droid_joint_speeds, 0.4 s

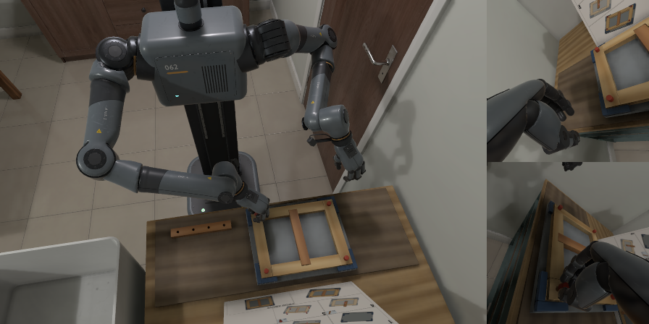R joints 67 27 -86 94 -134 42 -153, 413 138 75, 11 -5 -99, 40 92 0, 7, tips 16 34 123, 24 58 125, 6 56 125, -13 50 121. L joints -45 50 10 140 14 -70 51, 332 447 154, -11 11 -99, -88 -48 4, 27, tips 16 -25 124, 25 -68 125, 6 -69 124, -15 -69 121. Torso joints 684. Base. Camera 808 78 1065, -52 3 -85, 10 99 -3

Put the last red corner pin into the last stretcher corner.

[-0.03, -0.02, -0.02, -0.05, -0.03, -0.03, 0.00, 1.00, 0.000, 0.004, -0.001, 0.000, -0.003, -0.001, 0.000, -0.003, 0.001, 0.000, 0.000, 0.000, 0.00, 0.00, 0.00, 0.00, 0.00, 0.00, 0.00, 0.72, 0.000, 0.000, 0.000, 0.000, 0.000, 0.000, 0.000, 0.000, 0.000, 0.000, 0.000, 0.000, 0.000, 0.000, 0.000, 0.000]
